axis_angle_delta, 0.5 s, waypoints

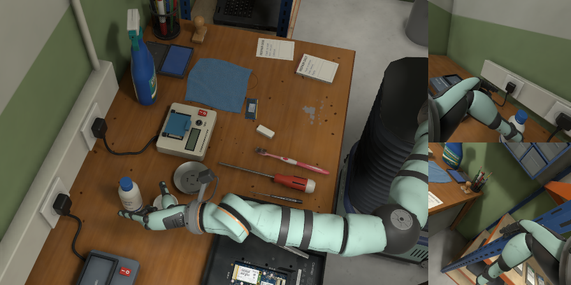R 487 -320 213, 0 0 -100, 100 0 0, 81, tips 13 -10 103, 18 89 104, 3 90 105. L 722 563 145, 74 -53 -41, -58 -81 0, 61, tips 13 11 103, 13 -89 104, 5 -37 63. Camera 471 926 1003, 14 -52 -84, -97 -26 -1

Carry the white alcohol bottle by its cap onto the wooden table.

right position: 0.0 0.0 0.0; rotation: 0.50 -0.86 -0.04 0.1
left position: 2.5 -1.8 -1.8; gripper: 4.5; thumb: 0.0 -1.2 0.1; index: 0.0 1.2 0.1; middle: 0.0 0.0 0.0
